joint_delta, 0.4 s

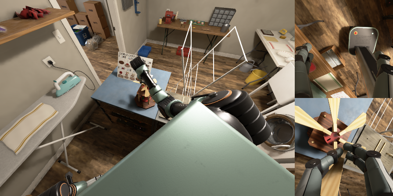R joints 28 10 85 -12 -109 107, 560 -388 1096, 4 -35 -94, -44 -85 30, 1, tips 0 -10 146, 12 7 146, -12 9 147. L joints -36 5 138 2 -102 92, 226 256 1011, 0 4 -100, -3 -100 -4, 126, tips 0 75 145, 12 -74 147, -12 -74 147. Torso joints 934. Base. Camera 109 -44 1684, 45 -35 -82, -61 -79 0

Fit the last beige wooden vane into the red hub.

R570455366425528747499t500506498i500500500m500491496 L499500500500500500500
